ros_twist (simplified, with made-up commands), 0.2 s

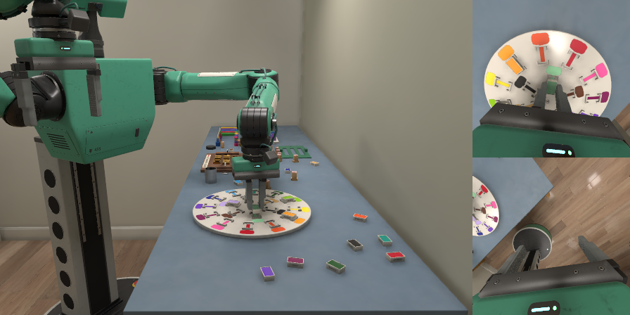R 451 -363 309, 0 0 -100, 0 -100 0, 110. L 616 12 46, 0 0 -100, -76 -65 0, 19. Base. Camera 1021 -722 387, -51 82 -25, 85 53 -1

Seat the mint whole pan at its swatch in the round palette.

right_twist: {linear: {x: 0.000, y: 0.000, z: 0.000}, angular: {x: 0.00, y: 0.00, z: 0.00}}
right_gripper: {position: 0.110}
left_twist: {linear: {x: 0.000, y: -0.001, z: -0.007}, angular: {x: 0.00, y: 0.00, z: 0.00}}
left_gripper: {position: 0.013}
cmd_vel: {linear: {x: 0.000, y: 0.000}, angular: {z: 0.00}}
